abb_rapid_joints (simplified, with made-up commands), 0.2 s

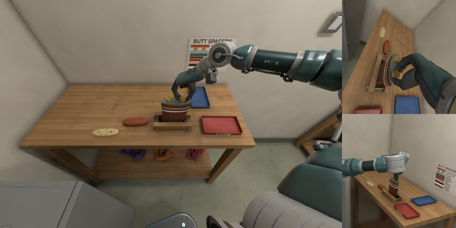R joints 126 66 -126 107 -63 47 155, 522 -199 1001, 3 0 -100, 57 82 2, 23, tips 16 28 124, 24 66 125, 6 66 125, -10 43 56, -22 42 51. Torso joints 648. Base. Head -18 48. Camera 136 -20 1367, 63 -20 -75, -30 -95 1
MoveAbsJ [126.0,66.0,-126.1,107.4,-63.4,47.3,154.5], v10, fine, tool0;
g_MoveTo 23.3;
Set_thumb [16.4,27.7,124.4];
Set_index [23.8,66.0,125.0];
Set_middle [6.5,66.2,124.6];
Set_ring [-10.0,43.2,55.5];
Set_little [-21.9,41.8,50.5];
Set_torso [647.8];
Set_base [0.0,0.0,0.0];
Set_head [-17.6,48.0];

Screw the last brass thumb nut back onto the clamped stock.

MoveAbsJ [120.7,64.4,-121.1,101.9,-54.1,53.9,136.0], v150, fine, tool0;
g_MoveTo 32.7;
Set_thumb [15.4,21.7,124.4];
Set_index [23.8,70.2,125.0];
Set_middle [6.5,70.2,124.7];
Set_ring [-10.0,42.2,57.5];
Set_little [-21.9,40.8,51.5];
Set_base [-0.1,0.0,0.0];
Set_head [-17.5,48.0];
